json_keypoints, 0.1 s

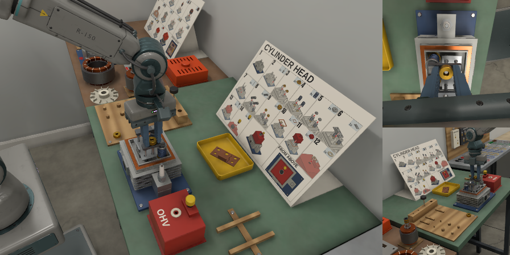R 438 -128 942, -1 0 -100, -100 9 1, 22. Base. Camera 188 -606 1454, 46 59 -66, 81 -58 5
{"arm": {"points": [439.1, -128.1, 1062.2, 459.0, -130.1, 942.1, 417.6, -126.4, 942.4]}, "base": [0.0, 0.0, 0.000]}

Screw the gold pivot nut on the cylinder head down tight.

{"arm": {"points": [438.7, -128.8, 1062.1, 451.2, -136.6, 942.2, 426.8, -121.6, 942.1]}, "base": [-0.1, 0.0, 0.000]}
